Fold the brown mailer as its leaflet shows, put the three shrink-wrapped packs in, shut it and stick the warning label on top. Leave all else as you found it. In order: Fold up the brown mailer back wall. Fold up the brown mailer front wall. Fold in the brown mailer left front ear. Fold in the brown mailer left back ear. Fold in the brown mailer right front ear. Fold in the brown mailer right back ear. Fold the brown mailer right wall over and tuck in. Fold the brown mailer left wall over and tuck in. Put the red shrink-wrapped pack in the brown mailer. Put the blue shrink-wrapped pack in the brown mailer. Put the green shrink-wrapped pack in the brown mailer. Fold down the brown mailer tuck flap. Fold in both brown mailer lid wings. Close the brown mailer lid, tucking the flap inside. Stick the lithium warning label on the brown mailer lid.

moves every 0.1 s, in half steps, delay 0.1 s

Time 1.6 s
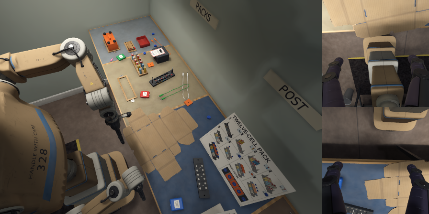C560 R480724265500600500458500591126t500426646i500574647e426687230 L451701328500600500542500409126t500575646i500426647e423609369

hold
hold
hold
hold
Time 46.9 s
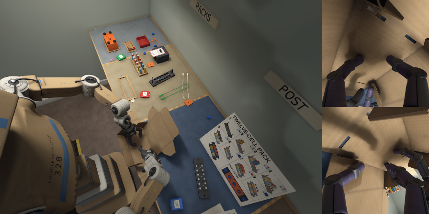C560 R487742315479579558412459524045t500470646i500531647e475678229 L472750331527595484551500586045t500530646i500469646e413670377

R492484465500506500500
R494480440500512502500t500499500 Lt500504501
R501484430501510498500t500498500 Li500497502
R514488429504502491500 Lt500505501
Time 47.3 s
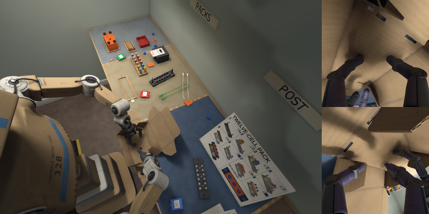C560 R486740309481579558413459528044t500470646i500531647e475680221 L472750331527595483551500586045t500530646i500469647e413670377

R524492437507488480500
R528494444511472469500
R527494452514460464500
R525494457515454459500
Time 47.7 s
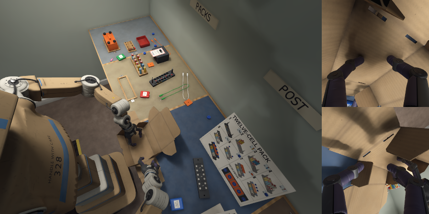C560 R491739295488578562406470518046t500469646i500531647e474680206 L472750331527595483551500586045t500531646i500469647e413670377

R520496464513458462500
R516496473509464471500
R510496483506478482500
R502496493502492491500
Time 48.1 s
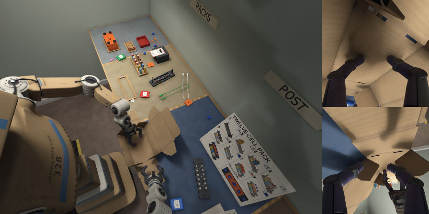C560 R496738287488575565401496486046t500469646i500531647e474676198 L472750331527595484551500586045t500531646i500470647e413670377

Lt500505501i500496501
R497498503500500500500
Li500495501
hold
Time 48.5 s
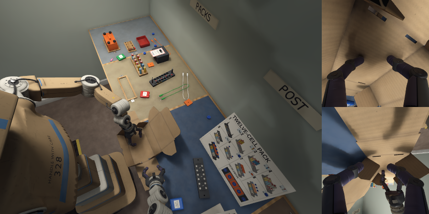C560 R497738286488574566402500483046t500469646i500531647e474676197 L472750331527595484551500586045t500531646i500469646e413670377

R492496494502510500500
R483494481504524501500 Li500496502
R476494469506536501500 Lt500506501
R472494460510542500500
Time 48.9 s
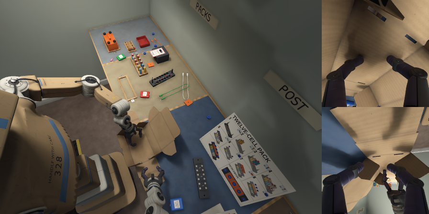C560 R496738284494573568400500491046t500469646i500531647e471677192 L472750331527595484551500586045t500531646i500469646e413670377

R465500451516544496500
R459510442523544492500
R456520437529544491500 Li500495502
R454532429535544490500
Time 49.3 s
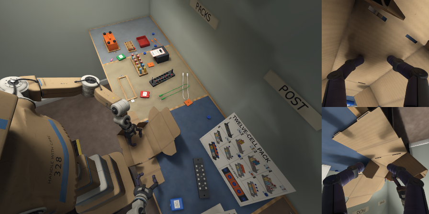C560 R489738274518565574403501523046t500469646i500531647e456679173 L472750331527595484551500586045t500532646i500470646e413670377

R460532436533546492500
R467524450529548501500
R471516464527550510500
R475512473528552514500 Li500494502
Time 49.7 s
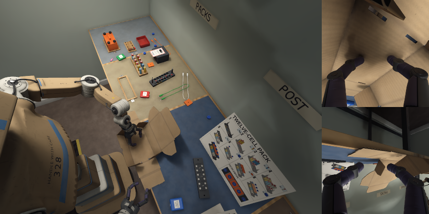C560 R482744261545547576416494553046t500469646i500531647e435681162 L472750331527595484551500586045t500532646i500470646e413670377

R481512480528548512500
R486516485524544506500 Lt500505502
R494534491523544492500
R501560496518546473500
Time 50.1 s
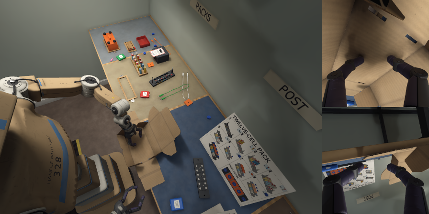C560 R479746255563540566437476574046t500469646i500531647e418689166 L472750331527595483551500586046t500532646i500469646e413670377

R500558502508538467500
R502538510504528474500
R516520515503518485500
R529508516501510494500
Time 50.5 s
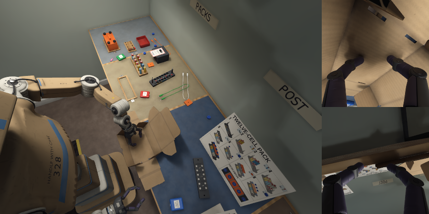C560 R480757254587518546458476588046t500469646i500531647e403703188 L472750331527595484551500586045t500531647i500469647e413670376

R533502517501506498500
R530500515501504498500 Lt500505501i500494502
R519498512
Lt500506500
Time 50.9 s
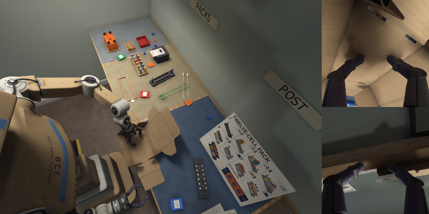C560 R487758257590514542462476589046t500469646i500531647e405707196 L472750331527595484551500586045t500531647i500469647e413670376

hold
hold
Ri500499500
Lt500502501
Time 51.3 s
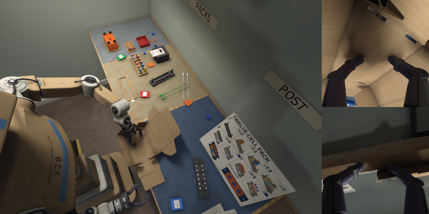C560 R488758258590514541463476590046t500469646i500531647e405707197 L472750331527595483551500586048t500534646i500469647e413670376

Re512500497
Re519502495 Lt500501501
R498492500505502503500
R499482502512504507500
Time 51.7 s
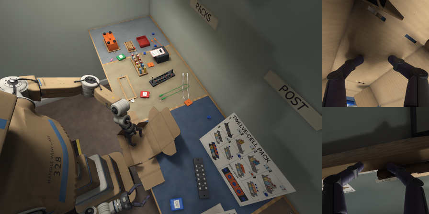C560 R488758258590514541463475589046t500469646i500531647e407707196 L472750331527595484551500586048t500533646i500469647e413670376

R497474503517504510500 Lt500501500
R497472503522502513500
R497472505527500516500i500501499 Lt500501500
R498472507528500520500 Lt500500501
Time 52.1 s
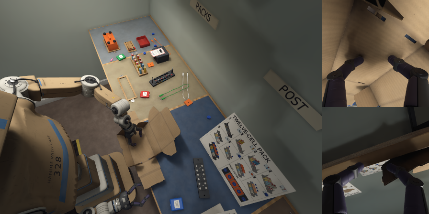C560 R488754258589517542468460586045t500469646i500530647e407706193 L472750331527595483551500586048t500533646i500469647e413670377

R498472509528496522500i500501500 Lt500499500
R498468511528494522500
R496462517526490522500i500502501 Lt500499500i500496501
R494456524524488523500
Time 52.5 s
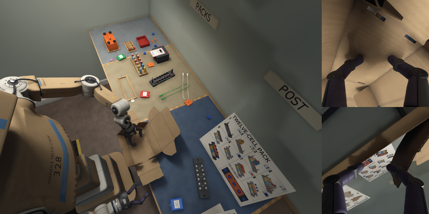C560 R487748261585522548474438574045t500469646i500530646e407703186 L472750331527595483551500586048t500533646i500468647e413670377

R493452529517488520500
R490454535508488517500 Lt500499500
R488454544503490514500 Lt500498500
R488454550501492512500 Li500497502
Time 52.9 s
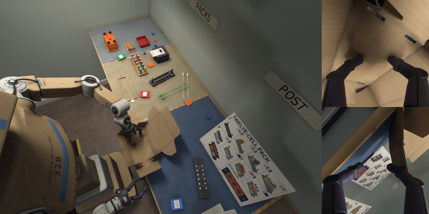C560 R486740266577528557478428566046t500469646i500531647e411700179 L472750331527595484551500586048t500533646i500468646e413670377

R488460552499494513500
R488472550497494513500
R489480550497500515500
R492484551496508517500 Lt500497500i500498502
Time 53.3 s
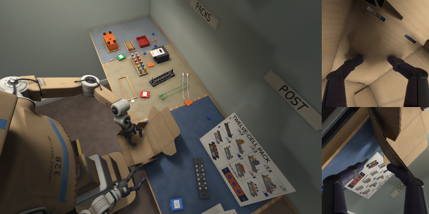C560 R483732278571537560483426565046t500469646i500531647e413702183 L472750331527595484551500586048t500533646i500468646e413670377

R491488549494512518500
R491492549491512514500
R495498547484510512500
R497502548477506508500 Lt500497500
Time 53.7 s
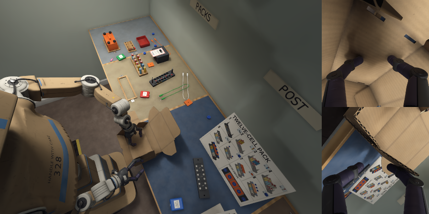C560 R482730288571548552497429570046t500469646i500531647e408708200 L472750331527595484551500586048t500532646i500468647e413670377

R501508545474502504500 Lt500496500i500499502
R505508538474502504500
R508508531472498503500e517496586
R509510527469490501500i500501500e539496560
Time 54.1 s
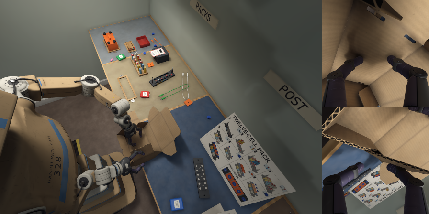C560 R482732296570558542501441580046t500469646i500531647e405710223 L472750331527595484551500586047t500532646i500468647e413670377

R509510520471488501500i500502500e544496545
R508510517475488500500e541496533 Li500500501
R503504503490496500500e515500511
R493496489513508501500i500504501
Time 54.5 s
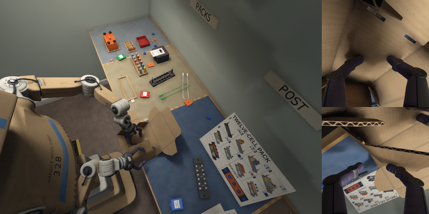C560 R484734301567566536493458590044t500469646i500529646e413709232 L472750331527595483551500586046t500531646i500468647e413670377

R488492474529514501500
R485486463536512497500
R487486448540506494500 Li500501501
R494488434539498491500
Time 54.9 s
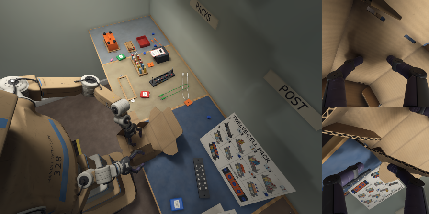C560 R482732295570557543500439580047t500469646i500532647e409711222 L472750331527595483551500586046t500531646i500468647e413670377

R495490446529494493500 Lt500498499
Ri500500501 Li500501501
R497498495i500499500 Li500501501
hold
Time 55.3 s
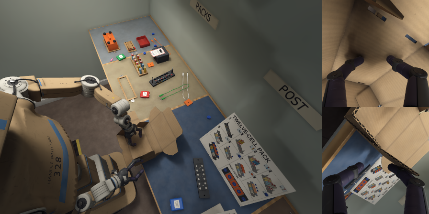C560 R482730287570547553497427569048t500469646i500533647e411708199 L472750331527595483551500586045t500531646i500469646e413670377

Ri500498500 Lt500499500
R504500481502496491500
R508506449507488478500
R500506430502478475500 Lt500500501
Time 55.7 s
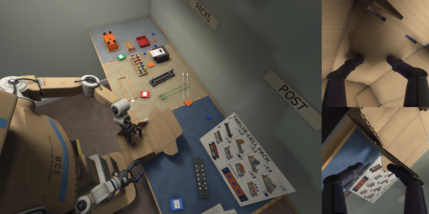C560 R483730284571543555492427568046t500469646i500531647e412707195 L472750331527595483551501586045t500530645i500469646e413670376

R483498432487470481500
R476488442475462481500 Lt500500501
R476482459469458483500
R484474477469456481500 L490506502t500501500
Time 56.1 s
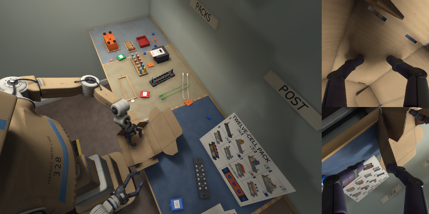C560 R479730270562540568464438570046t500469646i500531647e421694172 L472750331527595484551500586045t500531646i500469646e413670377

R497468495471456480500 L489494498
R507462502471456480500 L491474496500500500500
R510458506473456482500 L495448495i500499501
R512460505473456482500 L494432499i500499500
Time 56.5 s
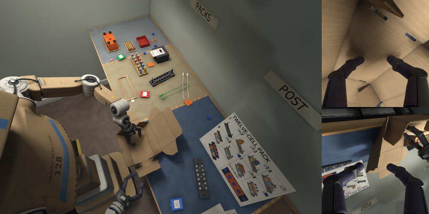C560 R479723269545548575434461564046t500469646i500531647e437679161 L471746330527595484551500586045t500532646i500469648e413669377

R514462507473454482500 L493420504499504496500i500500499
R515466513475452481500 L485426524491516488500e476466561
R519468520474446479500 L473434550480534476500
R522472530474446479500 L462458571473546472500
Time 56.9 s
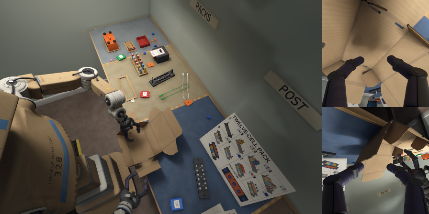C560 R482716271526557578411483542046t500469646i500531647e452667161 L469731333532592478558500581045t500532646i500469647e412663384

R520474538475450481500 L455484585473550476500
R516482548474458488500 L458500588476546479500
R509490555474470494500 L464508581477540483500
R498496579473478498500 L467524570480532486500
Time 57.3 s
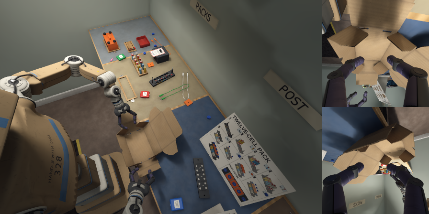C560 R486713280508569572401499512046t500469646i500531647e465668174 L461728350534580451582500557045t500532646i500469647e389663405

R485500609469486501500e587490670 L474544556483522490500
R473512618466494502500e575462681 L481556540486516493500
R468526606465504500500e550444671 L488554528490512494500
R466548590467510502500e524448659 L491538514495506495500
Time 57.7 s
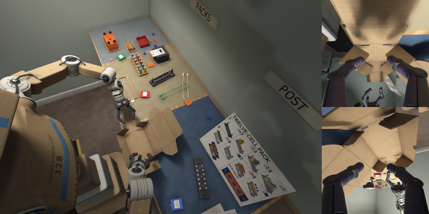C560 R482715302501584555400499504046t500469646i500531647e482666207 L456737360530571436590500543045t500532646i500469647e383665407

R473570566471516501500e497476632 L493514504498502499500
R481582542475516500500
R492586516482512502500 L499496496
R499586502488508503500
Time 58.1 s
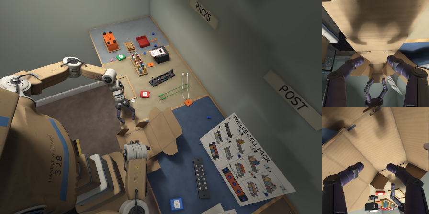C560 R478732315505593536401500514046t500469646i500531647e482661236 L455741362530569434591500541045t500532646i500469647e383667406

R500580498492506502500
R497564497496504499500
R497544497
R499528496
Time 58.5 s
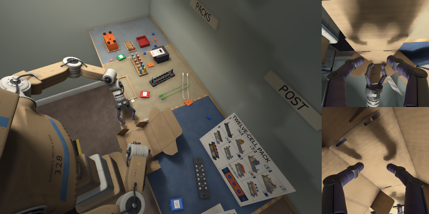C560 R478748315506595530402500518046t500469646i500531647e478668241 L455741362530569434591500541045t500532646i500469647e384667406

R497518497
R499514496i500501500
R499514496i500501501
Rt500500501i500501501
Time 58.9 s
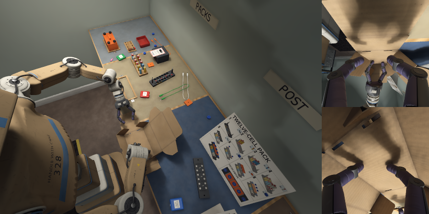C560 R478750315506595531402500518045t500468645i500530646e477670241 L455741362530569434591500541045t500532646i500469647e384667406

R499514496t500501501i500499501
Rt500505500i500492500
Rt500509498i500485497 Lt500505501i500495501
Rt500511497i500482496 Lt500524502i500475502
Rt500511498i500484497 Lt500548495i500450495
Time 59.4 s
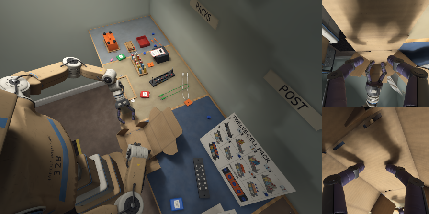C560 R479750315507595531402501518036t500472645i500524644e477670241 L455741362530569434591500541052t500535647i500466647e384667405

Lt500557483i500442484
Ri500498500 Lt500543480i500453479
Lt500523485i500473484
hold
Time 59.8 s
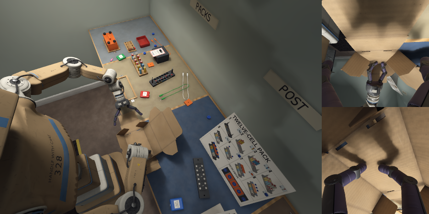C560 R479750315508595530402503519022t500474644i500513642e477670241 L455741362530569434591500541126t500594633i500405634e384667406

Lt500506494
Lt500501498
Rt500493502i500518504 L502504491
Rt500492503 L508514475
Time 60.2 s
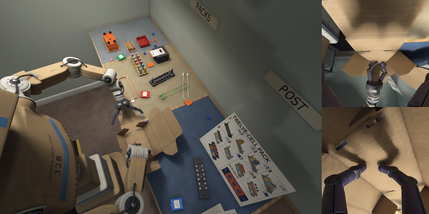C560 R479750315509595530402503519022t500474644i500513642e477670241 L455741362530569434591500541126t500602626i500398629e384667406

Rt500492503 L515526461
Rt500493502i500513503 L520534454
Rt500494502i500512503 L521536450
Rt500493502i500513503 L519530452
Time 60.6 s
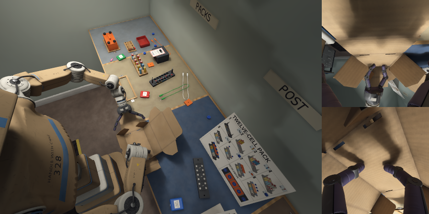C560 R478750315508595531402502518038t500470645i500524644e477670241 L459748354530569434591500541126t500601627i500398629e388671401

Ri500514503 L517522459
Ri500515504 L514514466
R495512497499500504500t500492503i500515504 L511508470
Ri500516504 L509502477
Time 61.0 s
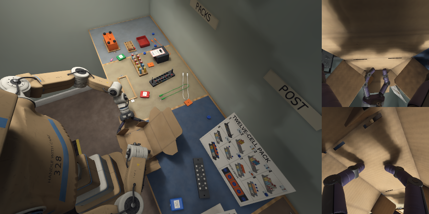C560 R478750315507595531402502518039t500470645i500526645e477670241 L463752345530569434591500541126t500601627i500398629e393675395

Rt500491502i500517503 L506500484
hold
Rt500490502i500517503
Ri500517503
Ri500517503
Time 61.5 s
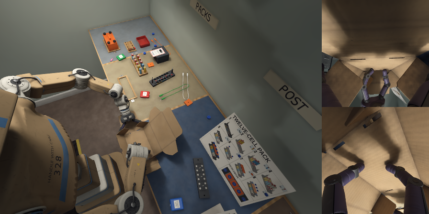C560 R478750315507595530402501519042t500470646i500529646e477670242 L464753343530569434591500542126t500602626i500398629e395676393

Ri500518503 Li500512507
Rt500490501 L498496499i500513508
L498494499i500513508
Ri500518502 L498494499i500504503
Ri500519502 L498492500t500495504i500503502
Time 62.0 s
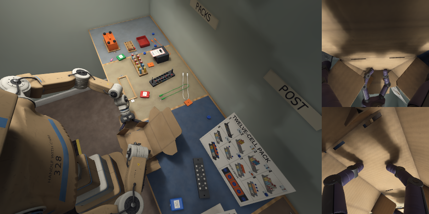C560 R478750315506595530402500518045t500467646i500529646e477669242 L464753343530569434591500542126t500602626i500409635e394676394

Rt500493501 L498492500t500490507i500509505
L498490500t500487509i500517508
R495516495 L498490500
Rt500494501i500518502 L498490499t500488507i500516506
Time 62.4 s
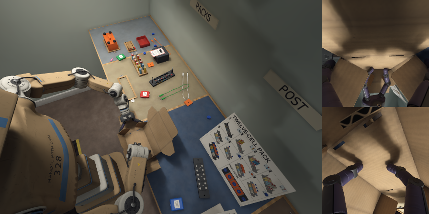C560 R479750315506595531402500518047t500467646i500531646e477669242 L463752344530569434591500542126t500595631i500416640e394675395

L498490499t500489506i500513505
Ri500519502 L498488499t500480511i500522508
Rt500495501 L497486497t500482510i500520507
L499486496t500484509i500519507
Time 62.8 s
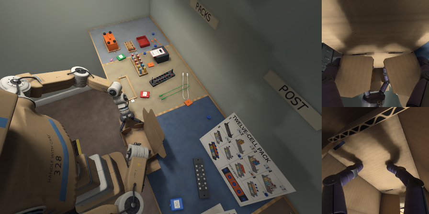C560 R479750315506595531402500518047t500467646i500531646e477669241 L463750344530569434591500542126t500586637i500427644e393675396

L501484494t500490505i500514505
L501480494t500493504i500509504
Rt500495501 L500478492t500495502i500506502
Rt500496501 L500480492t500497501i500504501
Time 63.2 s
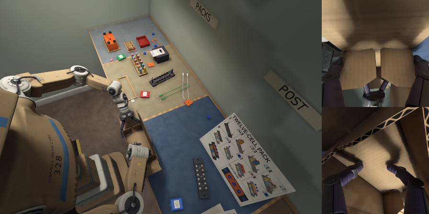C560 R479750315506595530402500518047t500467646i500531646e477669241 L463748345530570435591500542126t500579643i500431648e392674397

Lt500498501i500502501
Lt500499501i500501501
Ri500517503 Li500500501
Rt500497501i500516503 Lt500499500i500501500
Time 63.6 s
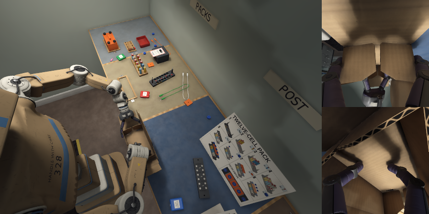C560 R479750315506595531402500518048t500467646i500532646e477669241 L463746344530569434591500542126t500581642i500429648e392673397

L499498496i500501500
Rt500498500 L500500498t500499500i500501500
R493510498 L500504498t500502500i500498499
R493498498 L498508499502498500500t500504498i500497498
R494478499500498500500t500499500i500515502 L496510501t500507495i500491495
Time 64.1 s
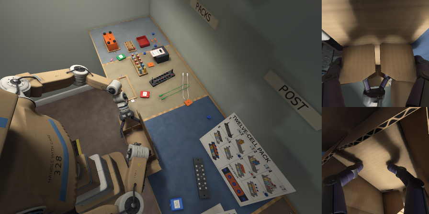C560 R479750315505595531402500518048t500467646i500532647e477669241 L463746344530569434591500541126t500581642i500428647e392673397

R494454501501496498500t500502500 L496506501t500504497i500490494
R496424499505496497500i500493499 L498502499500500500500t500500499i500490494
R495398495512492497500t500502500i500487498 Lt500497502i500493495
R500386482520488497500i500487498 Lt500496503
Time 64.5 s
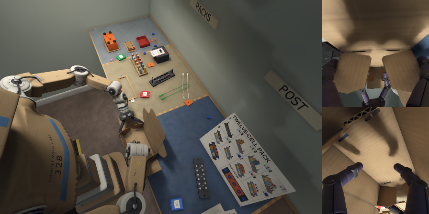C560 R478743316505595531401500517063t500467646i500546649e479666240 L463748345531569435591500542126t500589637i500418642e392674397

R511394460524484498500t500501500 Li500501501
R521412435529484499500i500496499 Lt500493504i500509505
R530434412531486499500 Lt500488505i500519508
R530458394533492498500 Lt500484506i500525509
